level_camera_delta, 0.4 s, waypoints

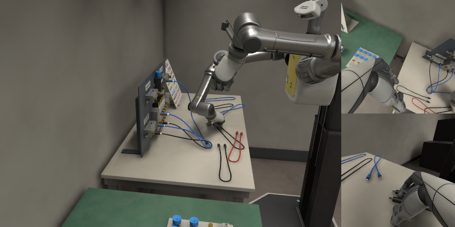R 259 747 1680, -16 83 54, 96 0 28, 12, tips 16 31 122, 18 71 124, 6 47 80, -11 44 71. L 193 296 1033, 24 66 71, 67 -64 38, 12, tips 16 -30 122, 18 -71 123, 6 -47 80, -11 -43 71. Base. Camera 759, 0 37 93, 100 0 0

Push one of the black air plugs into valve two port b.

R486508496500500500501t500499499i500500500m500500499r500500500 L500500500500500500501t500501500i500500500m500500500r500500501 B500501500
